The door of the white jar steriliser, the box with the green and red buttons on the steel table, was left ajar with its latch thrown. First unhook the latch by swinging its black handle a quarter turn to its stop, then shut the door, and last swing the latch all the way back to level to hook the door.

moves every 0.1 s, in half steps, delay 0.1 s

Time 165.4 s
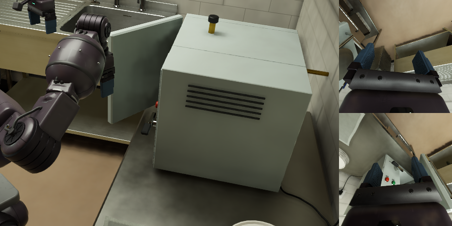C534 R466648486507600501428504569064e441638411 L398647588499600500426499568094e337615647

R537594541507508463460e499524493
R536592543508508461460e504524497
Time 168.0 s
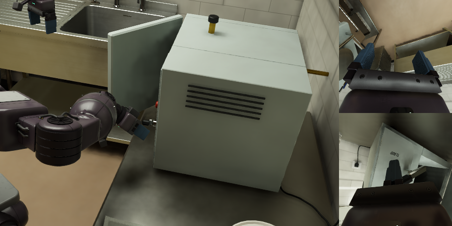C534 R501697505577563507460539583000e452643420 L398647588499600500426499568094e337615647

R505434524501498498500e504494505
R506440531
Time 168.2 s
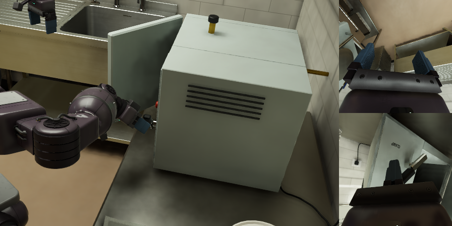C534 R501691507577563507460539583000e452643420 L398647588499600500426499568094e337615647

R508450539
R507466541
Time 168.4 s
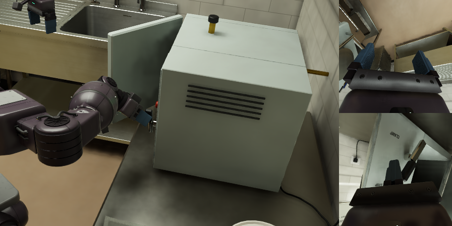C534 R502687509577563507460539583000e453642421 L398647588500600500426499568094e336614647

R506476542
R505484540
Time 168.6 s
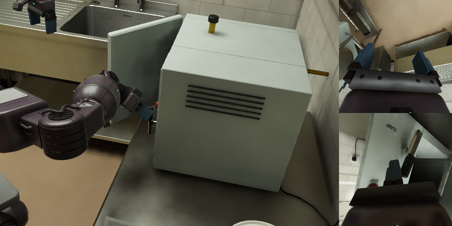C534 R503684512577563507460539583000e455640424 L398647588499600500426499568094e336614647

R506488535
R505490532
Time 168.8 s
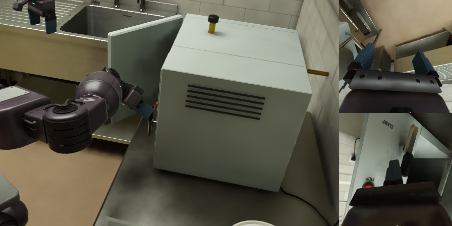C534 R503684515577564506461539583000e457637428 L398647588499600501426499568094e336614647

R499492513
R494494494
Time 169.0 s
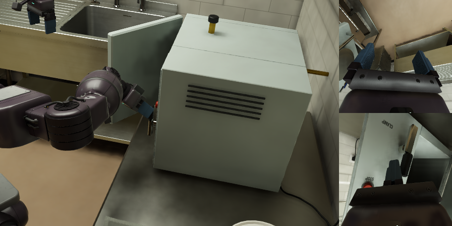C534 R503684515577564505462540583000e458636429 L397647587500600501426499568094e336614647

R492494489
hold
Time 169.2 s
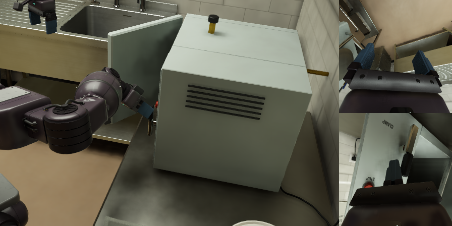C534 R503684514577563506461539583000e457638427 L398648589499600500426499568094e336615647

hold
R500502500
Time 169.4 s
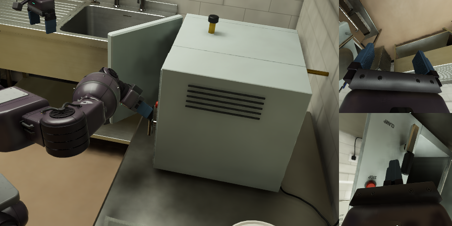C534 R502683513578563508460539583000e456639425 L397647588500600500426499568094e336614647

hold
hold
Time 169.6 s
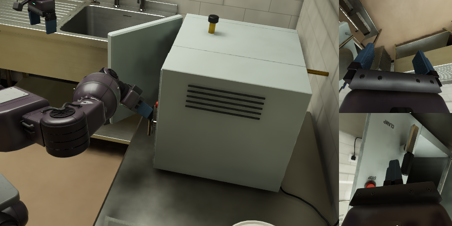C534 R502683513577563508460539583000e456639425 L398648588499600500426499568094e337615647

hold
R500498500
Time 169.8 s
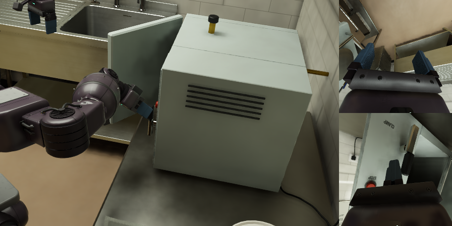C534 R502683513578563508460539583000e455639425 L398647588500600500427499568094e336614647

hold
hold
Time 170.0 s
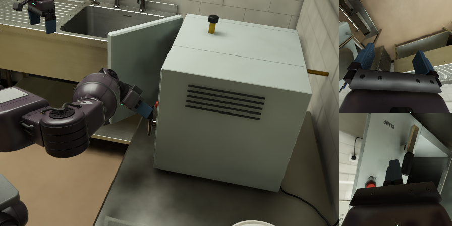C534 R502683513577563508460539583000e455639425 L398648588499600500426499568094e336615647

hold
R478488499
R456476501
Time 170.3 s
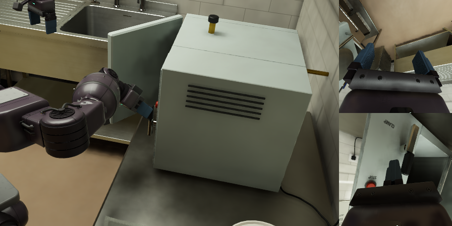C534 R502683513578563508460539583000e455639425 L398647588499600500426499568094e336615647

R431456517
R420444533
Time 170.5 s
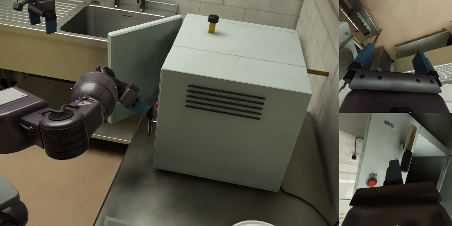C534 R496680513577563508460539583000e455640424 L398647588499600500426499568094e336615647

R414438551
R416438556
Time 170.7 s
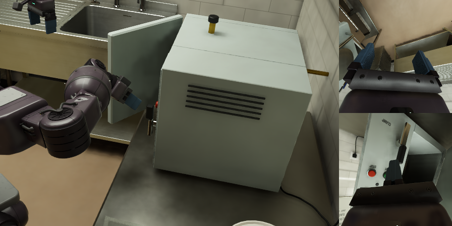C534 R488674517578563508460539583000e458636429 L398647588499600500426499568094e336615647

R414438560499500502500
R414438560e521430585
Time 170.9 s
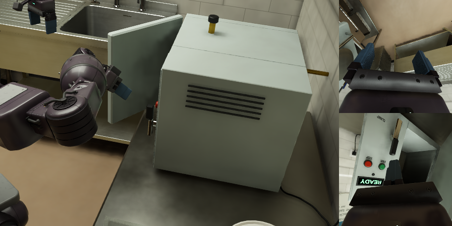C534 R482669522578563508460539583000e459633432 L398647588499600500426499568094e337615647

R414438560e515430593
R414438560
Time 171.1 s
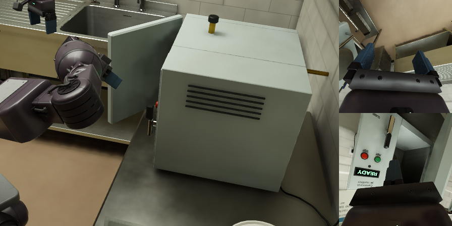C534 R471661529577563508460539583000e462623445 L398647588499600500426499568094e337615647

R418436562
R422436566
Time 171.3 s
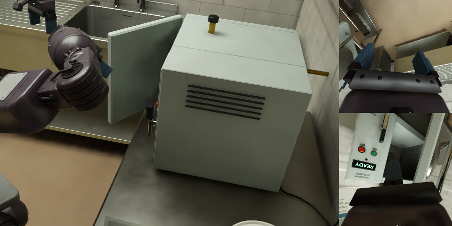C534 R463655535577563508460539583000e462615455 L398647588499600500426499568094e337615647

R443438578
R469440588e481444595
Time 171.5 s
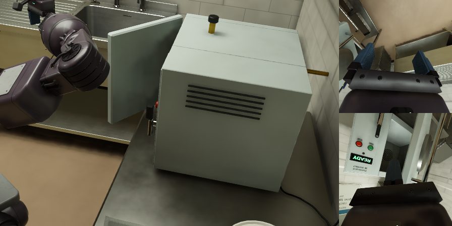C534 R455649541577563508460539583000e459607465 L397647588499600500426499568094e337615647

R500446591e487462582
R522458583e491478566
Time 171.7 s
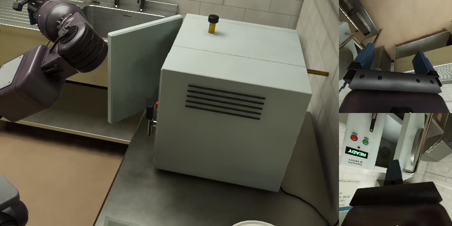C534 R453643551577563508460539583000e458603473 L398647588499600500426499568094e337615647

R542474556
R554490526
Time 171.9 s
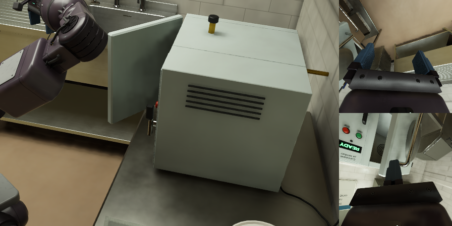C534 R455639559577563507460539583000e457602478 L398647588499600500426499568094e337615647

R555498496
R544500479
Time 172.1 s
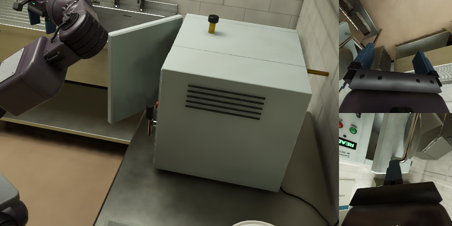C534 R460638561577563507460539583000e458602477 L398648589499600500426499568094e337615647

R535500467
R535500458
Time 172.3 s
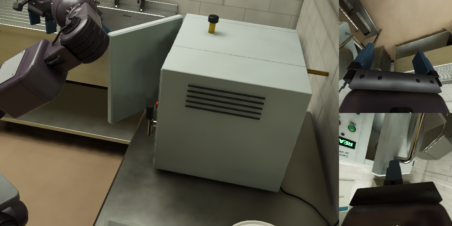C534 R464638559577563507460539583000e459604474 L398647588499600500426499568094e337615647

R548500442
R561500431
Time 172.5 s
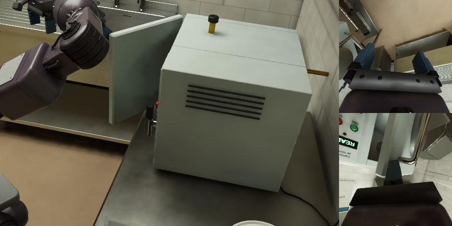C534 R469638554577563508460539583000e460608465 L398647588499600500426499568094e337615647

R572500428
R578500434
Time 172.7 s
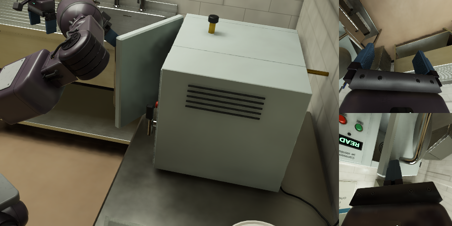C534 R474638548577563508460539583000e460610461 L398647588499600500426499568094e337615647

R584500444
R586500452
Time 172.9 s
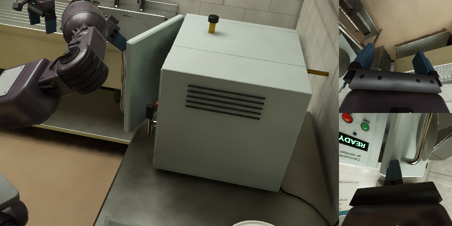C534 R483638540577563508460539583000e461617450 L398647588500600500426499568094e337615647

R581500461
R571500471
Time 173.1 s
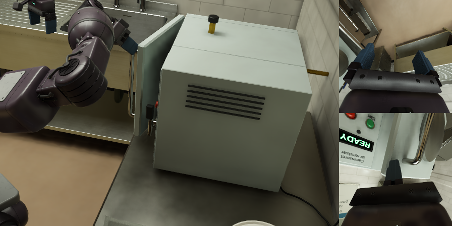C534 R492638535577563507460539583000e461621445 L398647588499600500426499568094e337615647

R556500481
R544498488
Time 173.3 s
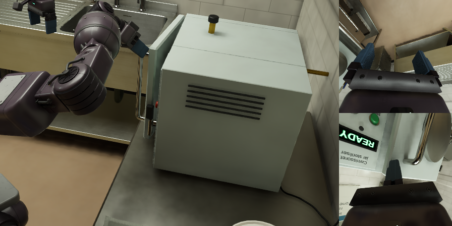C534 R499638532577563507460539583000e461623443 L398647588499600500426499568094e337615647

R533500491
R526500494
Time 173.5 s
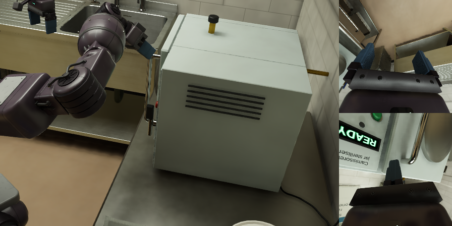C534 R502638532577563507460539583000e461623443 L398647588499600500426499568094e337615647

hold
hold
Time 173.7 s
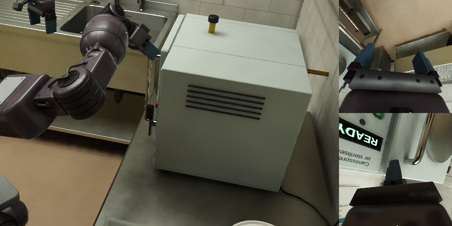C534 R505638531577563507460539583000e461624442 L398647588499600500426499568094e337615647

R502500501
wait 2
R488514498
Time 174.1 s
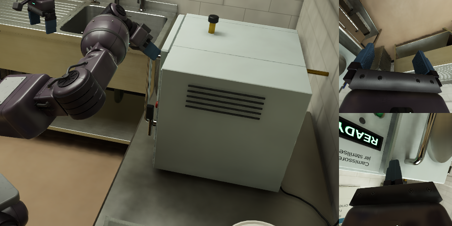C534 R505638531577563507460539583000e461624442 L398647588499600500426499568094e337615647

R476532494
R474564490
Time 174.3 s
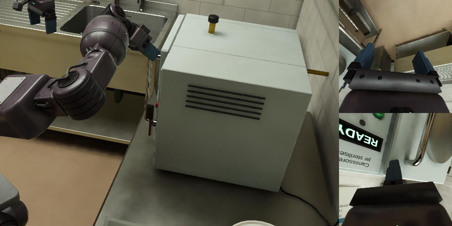C534 R503641530577563507460539583000e461625441 L398647588499600500426499568094e337615647

R481590489
R493610496
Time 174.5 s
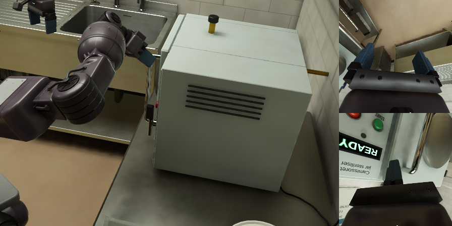C534 R501650529577563507460539583000e461627440 L397647588499600500426499568094e337615647

R503616504
R505612507
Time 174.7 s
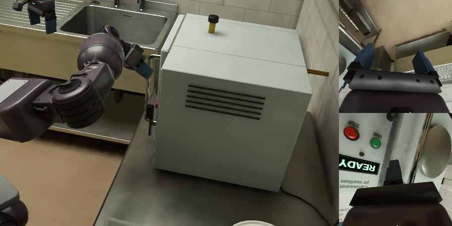C534 R501658529577563507460539583000e461628439 L398647588499600500426499568094e337615647

R507604504
R509586500
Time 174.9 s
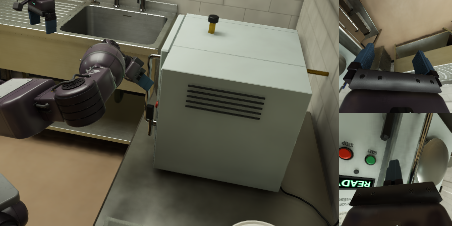C534 R502669530577563507460539583000e462628440 L398647588499600500426499568094e337615647

R510568494
R507542483
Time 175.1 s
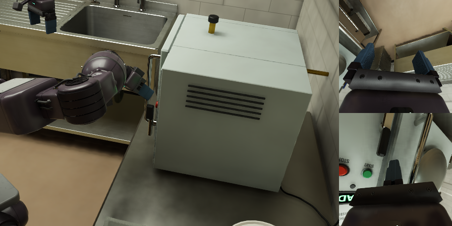C534 R503679530577563507460539583000e463628442 L398647588499600500426499568094e337615647

R503520470
R499504456
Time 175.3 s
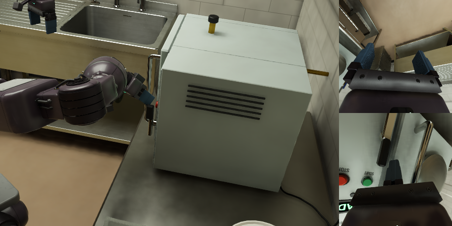C534 R503682527577563508460539583000e462630440 L398647588499600500426499568094e337615647

R498500446e476534441
R499504436500502500500e470536435
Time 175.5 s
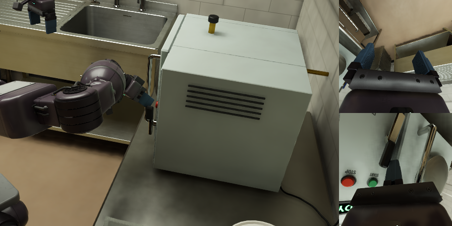C534 R502682523577563508459538583000e460633434 L398647589499600500426500568094e337615647

R501512432e467534436
R499524436e468534443
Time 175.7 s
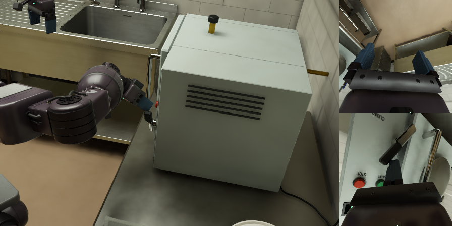C534 R502682517577563508460538583000e457637428 L397647588499600500426499568094e337615647

R497534443
R497540452
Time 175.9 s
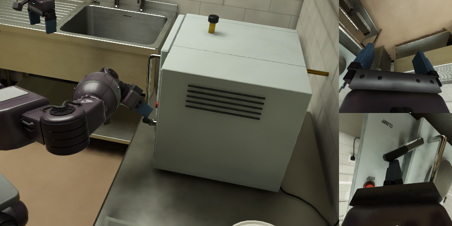C534 R502684513577563509460538583000e456638426 L398647588499600500426499568094e336615647

R498542467
R497540480
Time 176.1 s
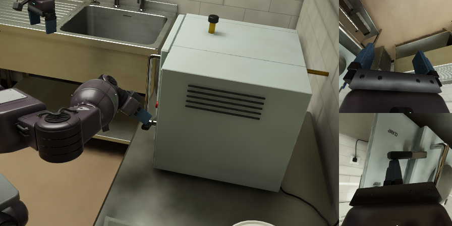C534 R502688509578563508460538583000e453641422 L398647588499600500426499568094e337615647

R500538488
R500536491
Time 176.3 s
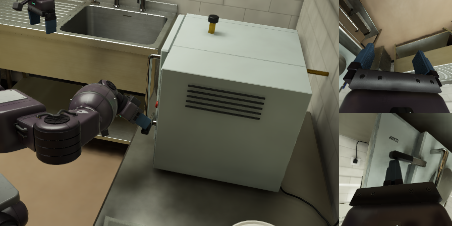C534 R501691508578562508460538583000e452641421 L398647588499600500426499568094e337615647

R499534493
R498514495
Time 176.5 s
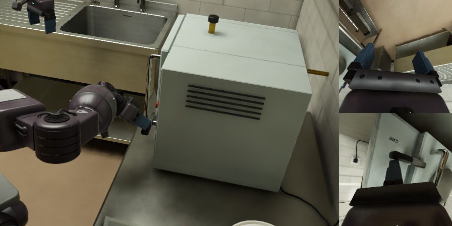C534 R501691508579560509461539583000e453641421 L397647588500600500426500568094e336615647

R497492496
R497488496
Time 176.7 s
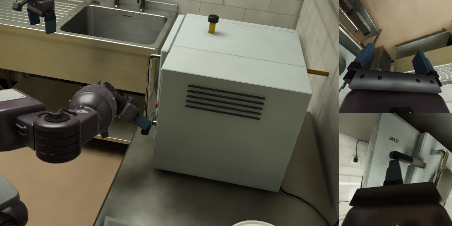C534 R501691508578562508460539583000e452642421 L398648589499600500426499568094e337615647

hold
R498492499
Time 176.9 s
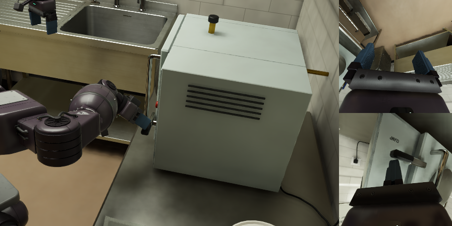C534 R501690507577563508460539583000e452642420 L398647588499600500426499568094e337615647

hold
hold
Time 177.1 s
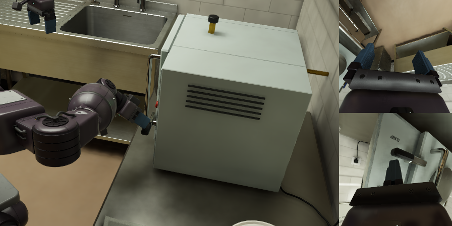C534 R501689507577563508460539583000e452642420 L398647588500600500426499568094e337615647

hold
R487484502500500504540
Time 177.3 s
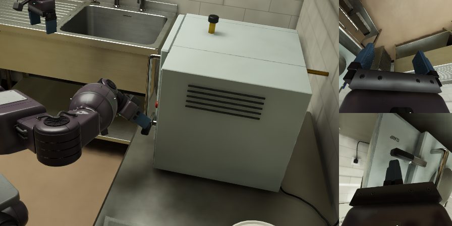C534 R501690508577563508460539583000e452642420 L398647588499600500426499568094e337615647

R473474503499502511540
R452466508498504515540
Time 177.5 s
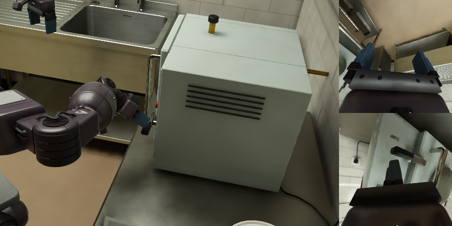C534 R499687508575566507459538583000e452642420 L398647588500600500426499568094e337615647

R437468511498506520540
R426472514498506520540
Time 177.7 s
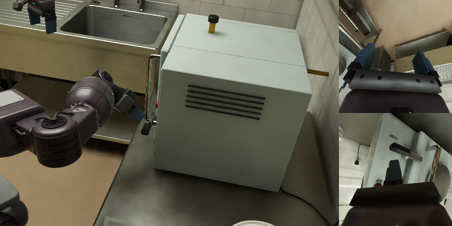C534 R493684509571570505459536584012e452642420 L398647588499600500426499568094e337615647

R423480515498504520540
R434488511499504518540
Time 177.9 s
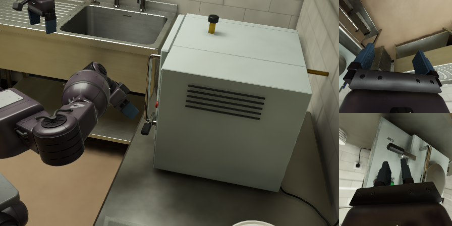C534 R485681510566575504458533584041e453641422 L398647588499600500426499568094e337615647

R451494509499504513540
R474498506498502508539
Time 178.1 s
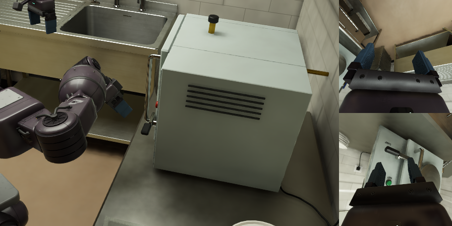C534 R480680511563578503458531585070e454640423 L398647588499600500426499568094e337615647

R490500501
hold
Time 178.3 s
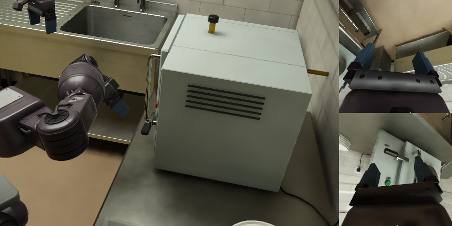C534 R479680511562579502457531585094e455640424 L398647588499600500426499568094e337615647

hold
hold
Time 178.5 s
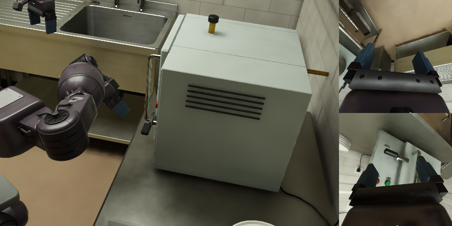C534 R479680511562579502457531585094e455640424 L398647588499600500426499568094e337615647

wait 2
R501502503
R501504503
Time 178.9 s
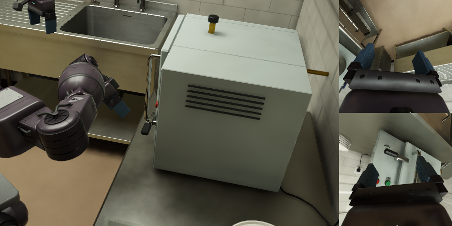C534 R479680511562579502457531585094e455640424 L398647588499600500426499568094e337615647

hold
hold
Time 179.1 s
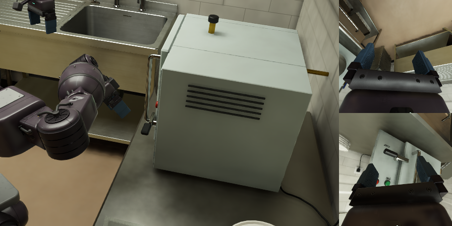C534 R479681512562579502457531585094e455639424 L398647588499600500426499568094e337615647

hold
hold
